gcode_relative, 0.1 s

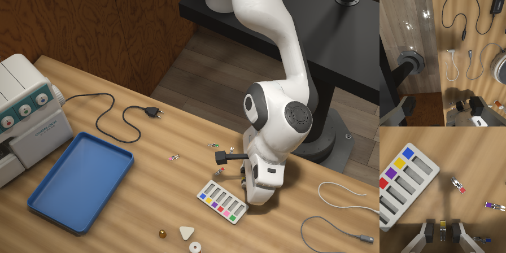R 666 93 18, 21 -31 -93, -81 -58 1, 26. L 520 399 230, 2 -2 -100, 100 6 2, 80. Camera 1202 385 1141, -43 -37 -83, -58 82 -6

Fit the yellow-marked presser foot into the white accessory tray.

T1 G91 G1 X0.0 Y0.0 Z0.0 A0.0 B0.0 C0.0 S6.9
